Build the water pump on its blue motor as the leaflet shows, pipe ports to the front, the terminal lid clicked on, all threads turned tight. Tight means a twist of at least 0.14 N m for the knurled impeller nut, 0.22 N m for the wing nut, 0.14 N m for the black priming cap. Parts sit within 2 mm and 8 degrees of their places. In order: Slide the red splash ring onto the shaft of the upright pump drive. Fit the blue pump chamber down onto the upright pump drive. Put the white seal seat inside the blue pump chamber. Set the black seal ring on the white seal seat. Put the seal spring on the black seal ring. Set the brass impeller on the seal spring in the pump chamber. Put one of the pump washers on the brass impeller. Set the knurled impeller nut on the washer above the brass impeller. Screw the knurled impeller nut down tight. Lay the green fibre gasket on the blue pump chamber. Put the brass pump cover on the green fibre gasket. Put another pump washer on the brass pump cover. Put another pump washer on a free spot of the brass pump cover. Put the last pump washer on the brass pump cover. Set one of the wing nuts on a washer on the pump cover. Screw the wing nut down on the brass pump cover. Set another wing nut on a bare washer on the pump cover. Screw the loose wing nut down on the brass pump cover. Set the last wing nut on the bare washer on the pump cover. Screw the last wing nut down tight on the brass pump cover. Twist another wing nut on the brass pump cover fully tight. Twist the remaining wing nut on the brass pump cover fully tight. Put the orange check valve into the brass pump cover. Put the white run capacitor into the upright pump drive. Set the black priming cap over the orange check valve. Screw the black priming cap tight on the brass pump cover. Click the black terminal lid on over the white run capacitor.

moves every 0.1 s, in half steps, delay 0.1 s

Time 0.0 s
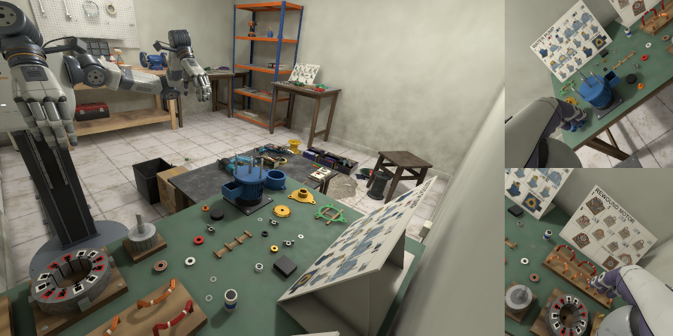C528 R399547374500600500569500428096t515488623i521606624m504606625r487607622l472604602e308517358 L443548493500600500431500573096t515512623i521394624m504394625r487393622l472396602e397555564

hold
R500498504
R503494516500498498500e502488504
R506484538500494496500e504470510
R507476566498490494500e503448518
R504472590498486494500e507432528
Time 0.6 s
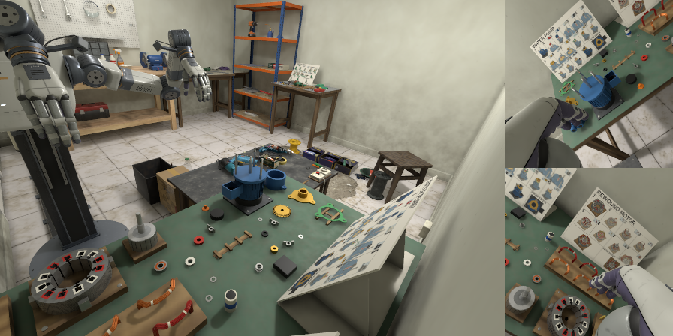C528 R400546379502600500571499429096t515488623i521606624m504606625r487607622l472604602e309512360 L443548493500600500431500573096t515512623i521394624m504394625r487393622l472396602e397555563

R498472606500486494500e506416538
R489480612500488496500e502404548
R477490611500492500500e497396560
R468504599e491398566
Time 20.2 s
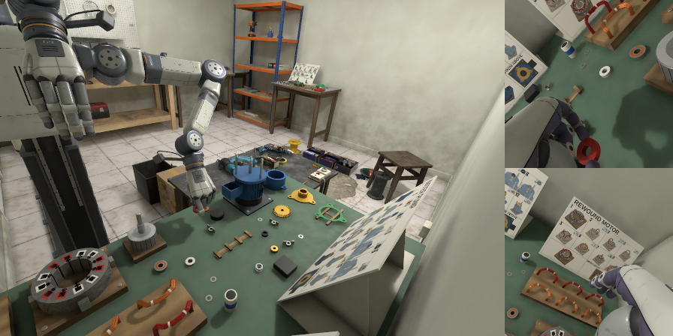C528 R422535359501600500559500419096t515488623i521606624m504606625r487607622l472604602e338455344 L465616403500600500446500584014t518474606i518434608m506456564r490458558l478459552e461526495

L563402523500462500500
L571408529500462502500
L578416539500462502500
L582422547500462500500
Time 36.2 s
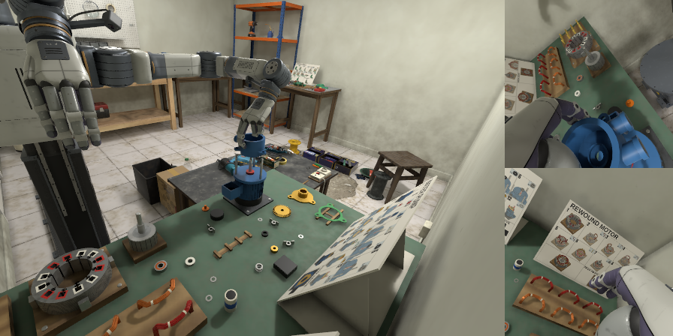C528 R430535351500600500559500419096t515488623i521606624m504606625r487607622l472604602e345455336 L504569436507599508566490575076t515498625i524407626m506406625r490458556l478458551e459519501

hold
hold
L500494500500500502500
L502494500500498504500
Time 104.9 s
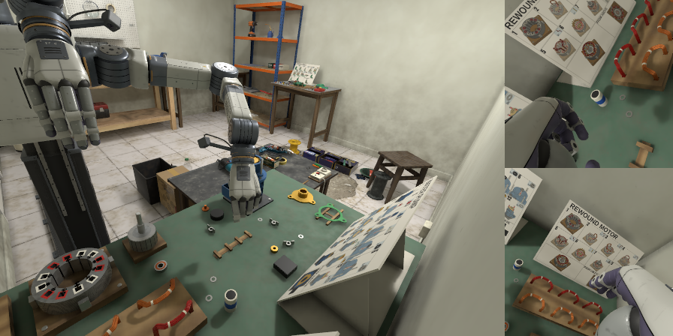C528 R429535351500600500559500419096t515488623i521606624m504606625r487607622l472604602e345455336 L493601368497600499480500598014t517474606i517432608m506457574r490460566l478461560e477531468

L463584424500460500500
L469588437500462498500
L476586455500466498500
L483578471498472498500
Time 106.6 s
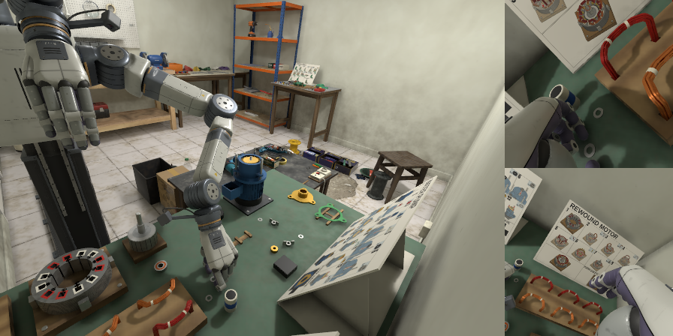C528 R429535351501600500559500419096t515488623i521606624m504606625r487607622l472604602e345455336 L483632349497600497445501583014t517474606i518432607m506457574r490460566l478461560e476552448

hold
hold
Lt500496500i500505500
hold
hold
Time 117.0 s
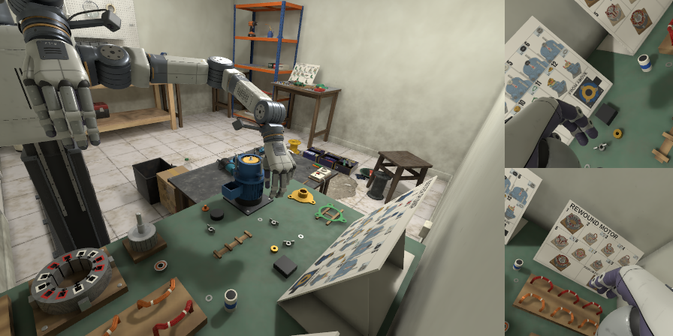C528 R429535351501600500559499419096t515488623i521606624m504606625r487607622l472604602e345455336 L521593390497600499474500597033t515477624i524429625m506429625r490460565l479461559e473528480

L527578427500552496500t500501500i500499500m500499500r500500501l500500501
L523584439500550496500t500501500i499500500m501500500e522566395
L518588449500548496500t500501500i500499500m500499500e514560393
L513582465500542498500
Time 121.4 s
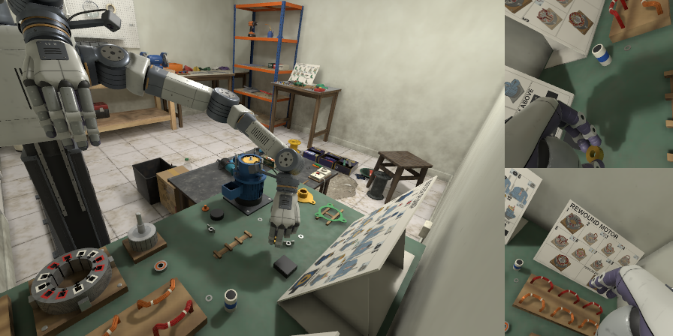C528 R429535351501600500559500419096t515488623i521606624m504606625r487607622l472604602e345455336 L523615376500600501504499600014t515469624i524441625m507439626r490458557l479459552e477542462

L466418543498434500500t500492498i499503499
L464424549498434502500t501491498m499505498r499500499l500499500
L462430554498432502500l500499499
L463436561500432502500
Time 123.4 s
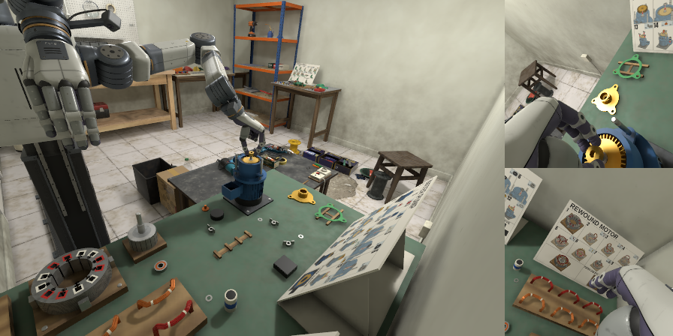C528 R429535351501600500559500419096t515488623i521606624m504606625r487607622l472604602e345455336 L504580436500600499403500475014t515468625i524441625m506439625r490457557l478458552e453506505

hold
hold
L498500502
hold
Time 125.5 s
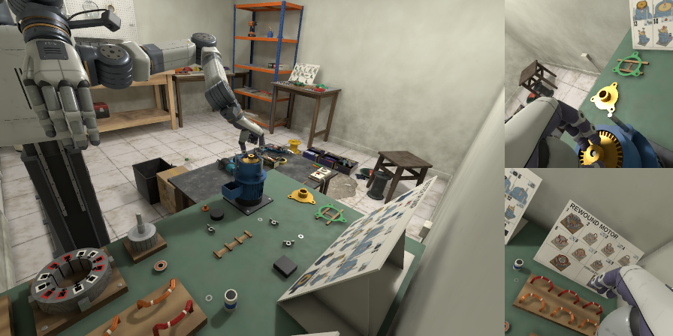C528 R429535351501600500559500419096t515488623i521606624m504606625r487607622l472604602e345455336 L504583436500600499403500475023t515473624i524435625m506434626r490458559l479460553e453506504

Lt500505500i499493500m500494500r500500502l500501503
Lm500499500r500500502
Lr500500502l500500502
Lr500500502l500500502
Lr500500502
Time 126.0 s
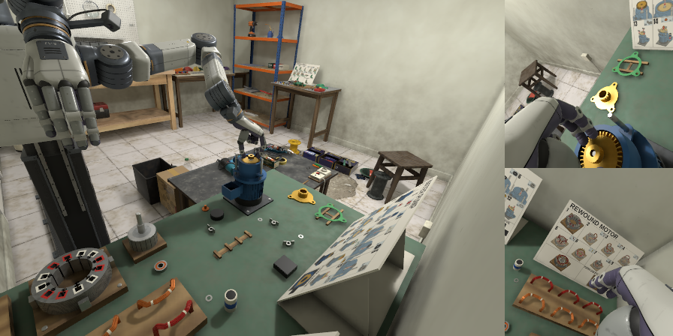C528 R429535351501600500559500419096t515488623i521606624m504606625r487607622l472604602e345455336 L504583436500600499403500475034t515478624i523429625m506429626r490458563l478460557e453506504

Lr500500502l500500502
Lr500500502
L498502502502498502500
Lr500501501l501500501
L504502500r500501501
L512500506
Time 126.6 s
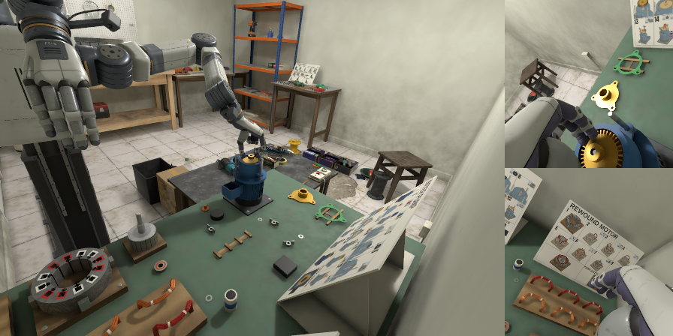C528 R429535351501600500559500419096t515488623i521606624m504606625r487607622l472604602e345455336 L504583436499600500403499474034t515478624i523429625m506429626r490459565l478460559e454507504

L517500517r500501501l500501501
L519500527
L521500525
L523500517
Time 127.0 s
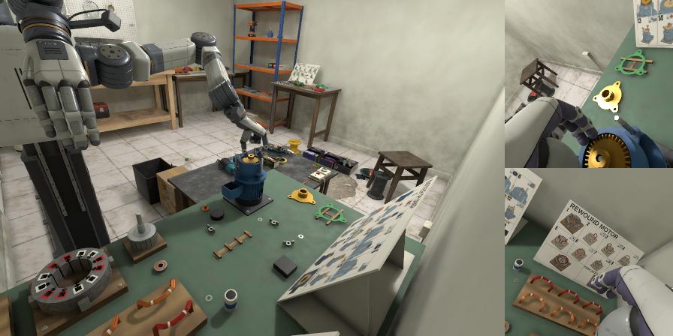C528 R429535351501600500559500419096t515488623i521606624m504606625r487607622l472604602e345455336 L507583439499600500403499474036t515479624i523429625m506429626r490460566l479461560e452505505

L528500505
L528502495t501497500
L525502483
L515500475t504496500
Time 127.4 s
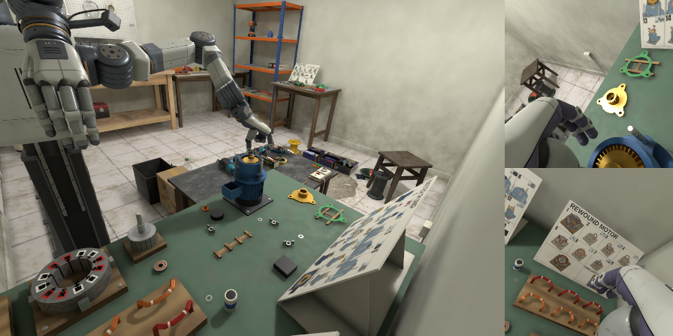C528 R429535351501600500559500419096t515488623i521606624m504606625r487607622l472604602e345455336 L512583441499600500403499474036t511480624i523429625m506429626r490460566l478461560e453506504

L507500468t506497500
L495500468t508499500
L483502471t508503501
L475502479t506506501
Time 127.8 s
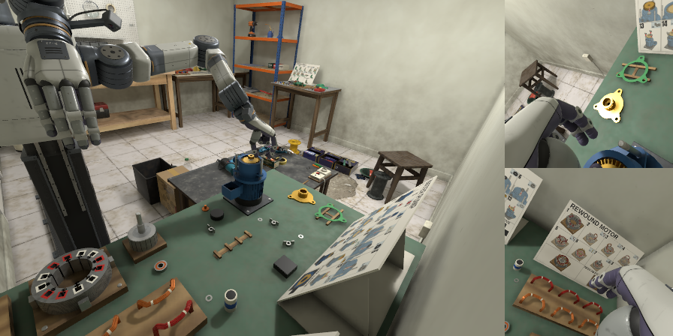C528 R430535351500600500559500419096t515488623i521606624m504606625r487607622l472604602e345455336 L513583436499600500403500474028t515471623i523429625m506429626r490460566l478461560e457509502

L470502491t502507501
L472500505t498504500
L475500517t497501500
L483500521t497500500e479490519
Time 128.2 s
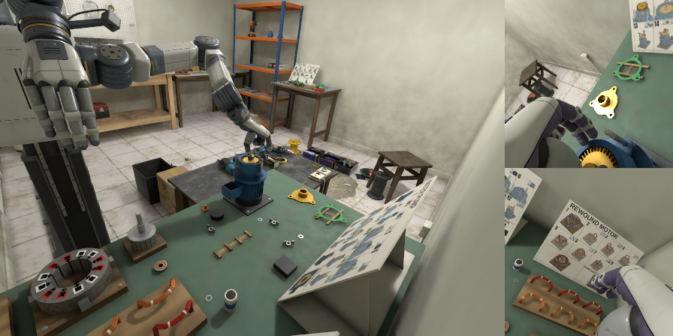C528 R429535351501600500559500419096t515488623i521606624m504606625r487607622l472604602e345455336 L508583434500600500403500474034t518478624i523429625m506429626r490460566l478461560e455507503

L495500526t497499500
L505500526t497499500
L515502525
L523502517t499498500
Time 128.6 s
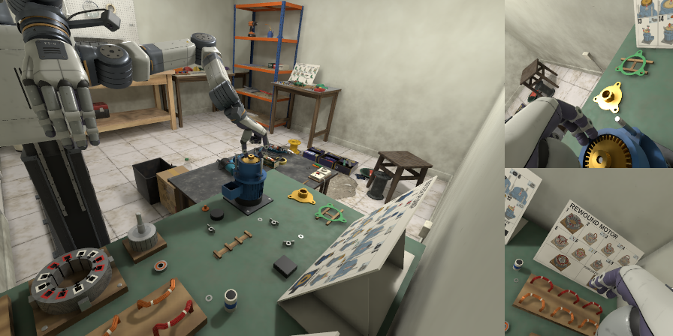C528 R429535351501600500559500419096t515488623i521606624m504606625r487607622l472604602e345455336 L507583439500600500403500474036t514480624i523429625m506429626r490460566l478461560e452506505

L528500507t500497500
L526500495
L523500483t502497500
L515502475
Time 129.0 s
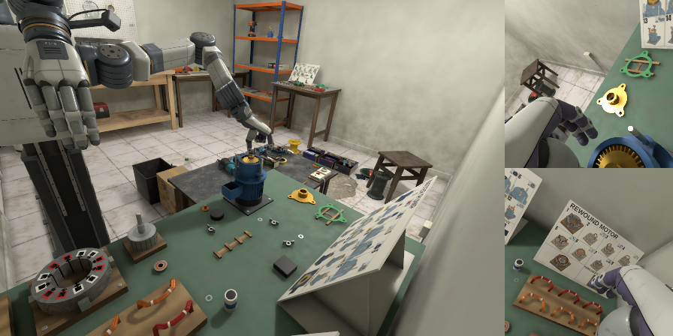C528 R429535351501600500559500419096t515488623i521606624m504606625r487607622l472604602e345455336 L512583441499600500403499474034t512477624i523429625m506429626r490460566l478461560e453507504

L507500470t505499500
L495500468t507501500
L485502471t507505501
L475502479t506507501
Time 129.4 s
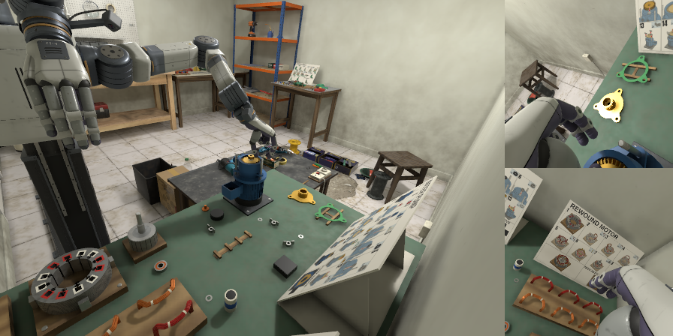C528 R430535351500600500559500419096t515488623i521606624m504606625r487607622l472604602e345455336 L513583436499600500403500474027t514471623i523429625m506429626r490460566l478461560e457509502

L470502493t503509502
L472500505t500506501
L475500515t498502500
L483500521t497499500
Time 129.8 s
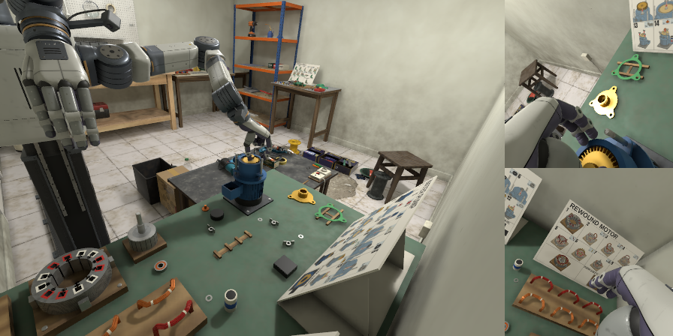C528 R429535351501600500559500419096t515488623i521606624m504606625r487607622l472604602e345455336 L508583435500600500403500474036t518480625i523429625m506429626r490460566l478461560e455508503

L493500526
L505500526
L515500525t499498499
L523500517t499498499
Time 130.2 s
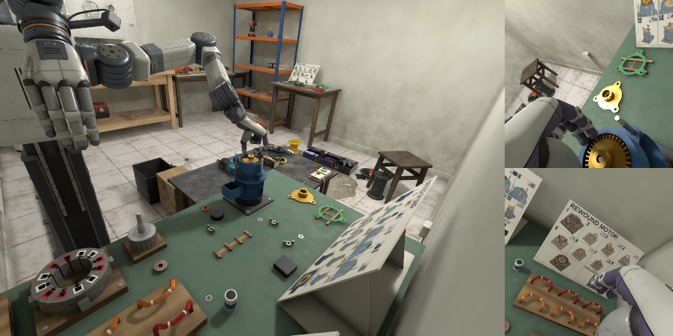C528 R429535351501600500559500419096t515488623i521606624m504606625r487607622l472604602e345455336 L507583439499600500403500474036t515480625i523429625m506429626r490460566l478461560e452505505

L528502507t500496499
L528502493
L523500483t502497500
L517500475t504497500
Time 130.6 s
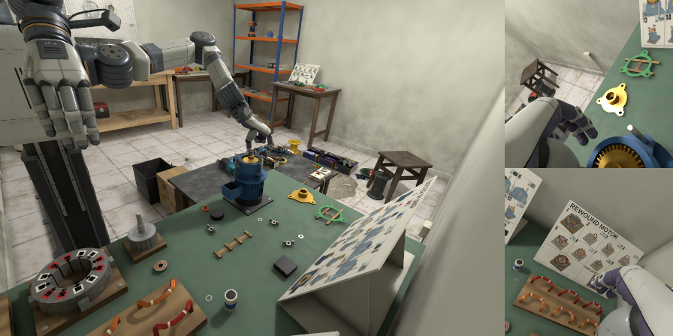C528 R429535351501600500559500419096t515488623i521606624m504606625r487607622l472604602e345455336 L512583441499600500403499474034t512477624i523429625m506429626r490460566l478461560e454506504

L505500468
L495502466t506501501
L483502471t506504501
L475502479t505507502
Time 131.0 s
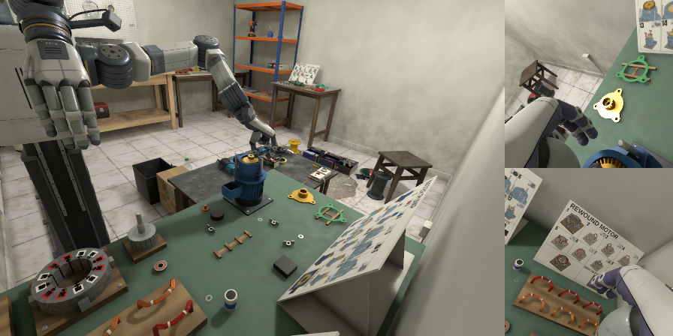C528 R429535351500600500559500419096t515488623i521606624m504606625r487607622l472604602e345455336 L513583436499600500403500474027t514471623i523429625m506429626r490460566l478461560e457509502

L470502491t503508502
L472500505t500506501
L475500515t498502500
L483500517t497500499
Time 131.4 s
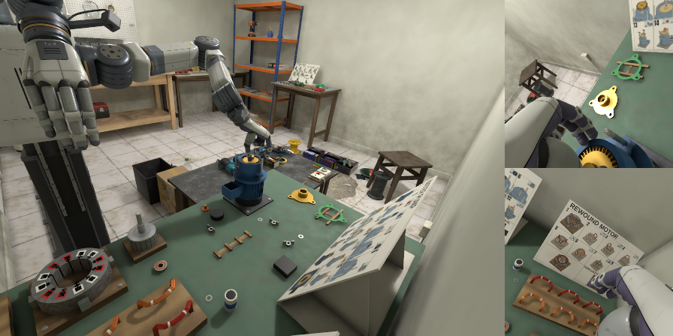C528 R429535351501600500559500419096t515488623i521606624m504606625r487607622l472604602e345455336 L508583435500600500403500474035t518479625i523429625m506429626r490460566l478461560e455508503

hold
L498500504
Lt499499500
hold
L500500502
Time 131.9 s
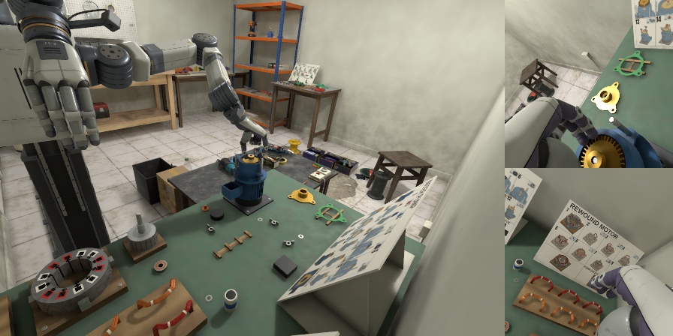C528 R429535351501600500559500419096t515488623i521606624m504606625r487607622l472604602e345455336 L506583436499600500403500474035t515478624i523429625m506429626r490460566l478461560e454507503

L502500510
L503500520
L511500524
L519498523
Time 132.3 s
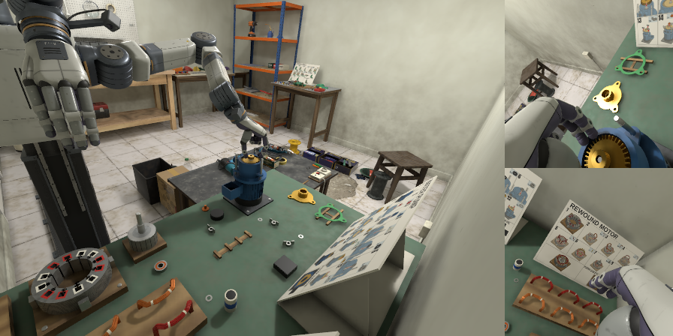C528 R429535351501600500559500419096t515488623i521606624m504606625r487607622l472604602e345455336 L507583439499600500403500474036t515479625i523429625m506429626r490460566l478461560e452505505

L525500513t500497500
L528500501
L525502487t501497500
L521500479
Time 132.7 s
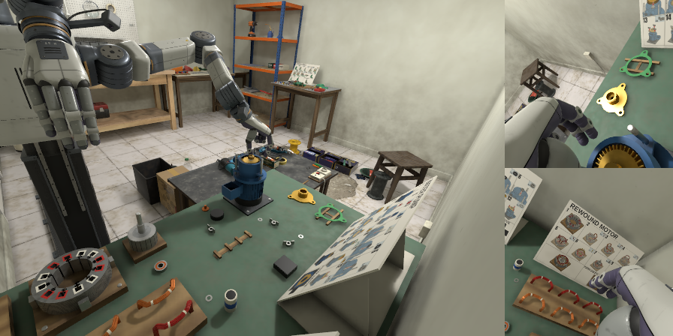C528 R429535351501600500559500419096t515488623i521606624m504606625r487607622l472604602e345455336 L512583441499600500403499474035t511479624i523429625m506429626r490460566l478461560e453506504

L511500472t504497500
L503500466t507499500
L489502468
L479502473t507505501
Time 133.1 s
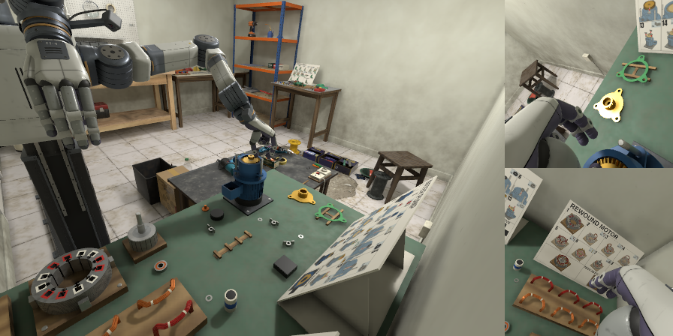C528 R430535351500600500559500419096t515488623i521606624m504606625r487607622l472604602e345455336 L513583436499600500403500474028t515472624i523429625m506429626r490460566l478461560e457508502

L471502487t504507501
L470500499t501506501
L476500511t498503500e485496515
L481500519t496500500
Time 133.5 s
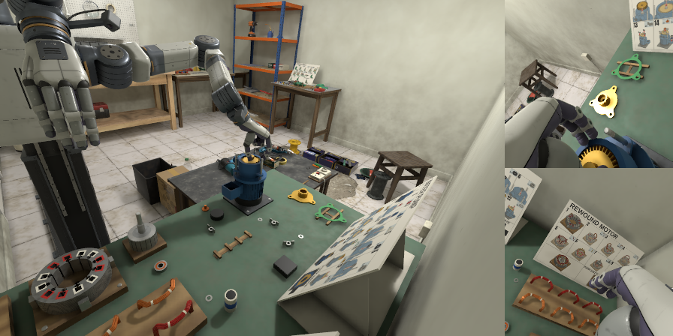C528 R429535351501600500559500419096t515488623i521606624m504606625r487607622l472604602e345455336 L508584435499600500403500474034t518478625i523429625m506429626r490460566l478461560e456508502

L491500524
L497500526
L509500526t498498500
L519500523
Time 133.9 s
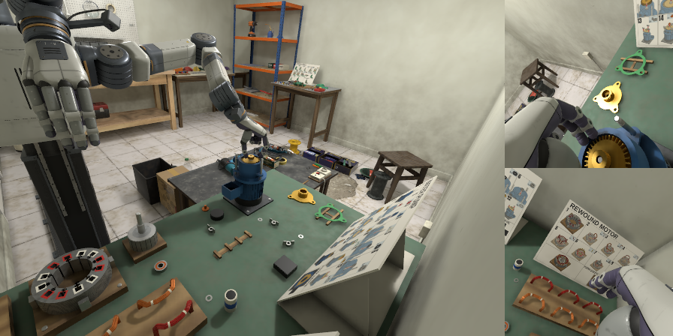C528 R429535351501600500559500419096t515488623i521606624m504606625r487607622l472604602e345455336 L507583439499600500403500474036t515480625i523429625m506429626r490460566l478461560e452506505

L527502513t499497499
L528502499
L525502487
L519500479t502499500
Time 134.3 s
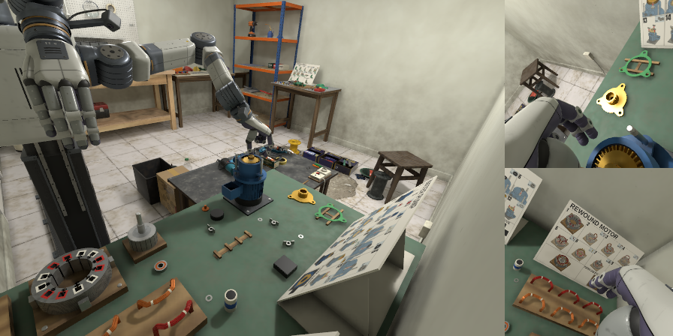C528 R429535351501600500559500419096t515488623i521606624m504606625r487607622l472604602e345455336 L512584440499600500403499474034t511478624i523429625m506429626r490460566l478461560e453506504

L511500472
L501500468t506499501
L489500468t508502501
L479502473t508505501
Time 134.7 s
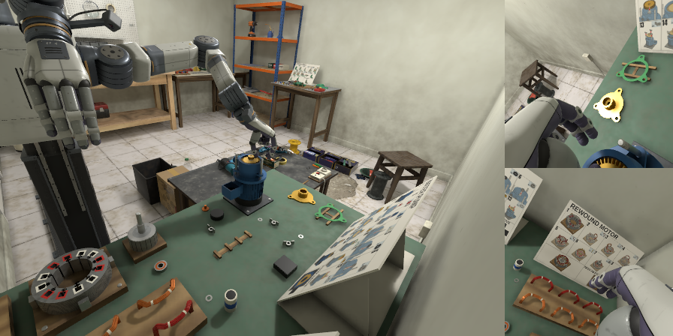C528 R430535351500600500559500419096t515488623i521606624m504606625r487607622l472604602e345455336 L513583436500600500403500474027t514470623i523429625m506429626r490460566l478461560e456509502

L473502485t505509502
L470500499t502509501
L474500511t498503500
L479502519t497500500m500501499
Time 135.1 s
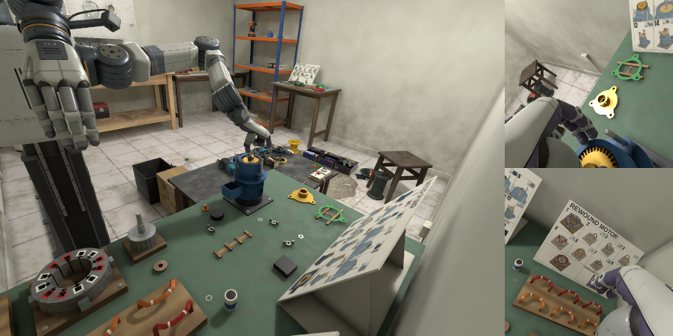C528 R429535351501600500559500419096t515488623i521606624m504606625r487607622l472604602e345455336 L508584435500600500403500474036t519479625i523429625m506428626r490460566l478461560e456508502

L489500524
L499500526t497498500
L509500526
L519500523t498497499
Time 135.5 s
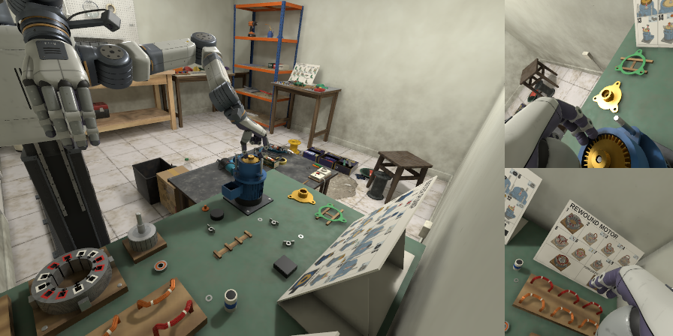C528 R429535351501600500559500419096t515488623i521606624m504606625r487607622l472604602e345455336 L507584439500600500403500474036t515480625i523429625m506429625r490460566l478461560e452505505

L526500511
L528502499t500496499
L525502487t501498500
L521500479t503497500
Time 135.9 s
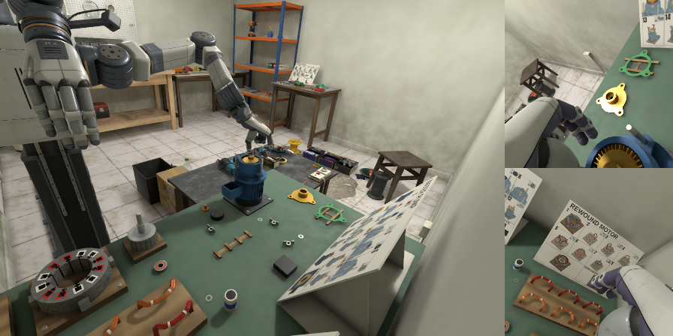C528 R429535351501600500559500419096t515488623i521606624m504606625r487607622l472604602e345455336 L512584440499600500403499474035t511478624i523429625m506428625r490460566l478461560e453506504

L511500472t505497500
L503500468t507499501
L489502470t507502501
L479502473t507506502
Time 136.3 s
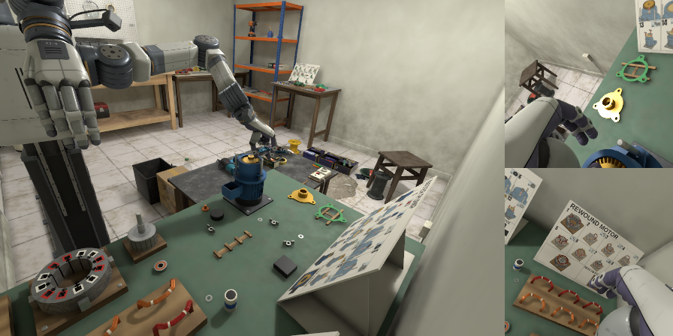C528 R430535351500600500559500419096t515488623i521606624m504606625r487607622l472604602e345455336 L513584436499600500403500474027t514471623i523429625m506428625r490460566l478461560e457509502

L471502485t504508501
L470502499t501509501
L474500511t498503500
L479502519500500500500t497500500
